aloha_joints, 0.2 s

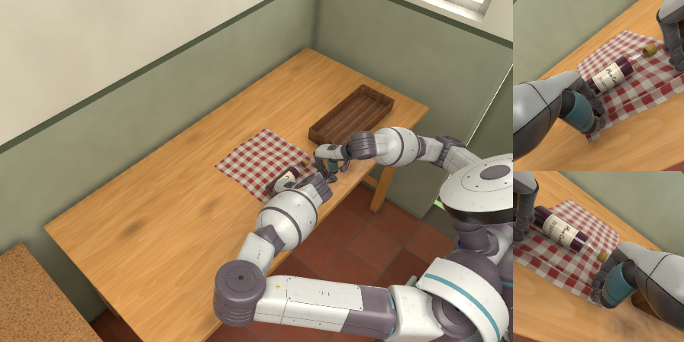R joints 84 43 -47 127 37 -99 58, 682 -133 21, 1 0 -100, 100 0 1, 4, tips 22 35 153, 29 59 153, 6 60 154. L joints 136 44 -108 126 50 -74 91, 681 77 21, 1 0 -100, -100 0 -1, 6, tips 21 -39 154, 29 -66 155, 6 -66 154. Torso joints 281. Base. Camera 159 773 1246, 45 -46 -77, -72 -70 0
[2.369, 0.767, -1.878, 2.203, 0.880, -1.300, 1.587, 0.05, 0.021, -0.039, 0.154, 0.029, -0.066, 0.155, 0.006, -0.066, 0.154, 1.469, 0.748, -0.825, 2.223, 0.640, -1.721, 1.020, 0.03, 0.022, 0.035, 0.153, 0.029, 0.059, 0.153, 0.006, 0.060, 0.154, 0.281, 0.000, 0.000, 0.000]

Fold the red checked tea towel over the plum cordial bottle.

[2.365, 0.767, -1.882, 2.202, 0.869, -1.299, 1.591, 0.00, 0.021, -0.046, 0.154, 0.029, -0.061, 0.155, 0.006, -0.061, 0.154, 1.466, 0.749, -0.829, 2.220, 0.631, -1.713, 1.018, 0.00, 0.024, 0.063, 0.144, 0.028, 0.044, 0.146, 0.007, 0.051, 0.150, 0.281, 0.000, 0.000, 0.000]
